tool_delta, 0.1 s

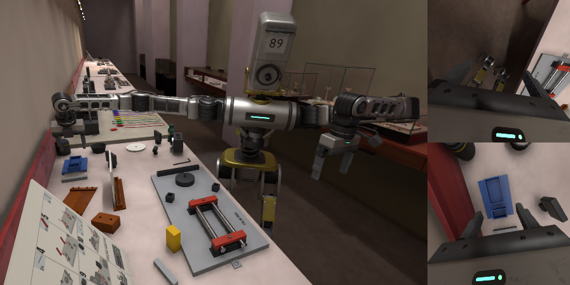R -571 424 888, -10 97 23, 90 -1 44, 72. L 376 323 606, 0 100 0, -91 0 -41, 110. Base. Camera 1354, 3 38 92, 100 -7 0

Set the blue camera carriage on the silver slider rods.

R501492527501501502500 L500500500 B500500500
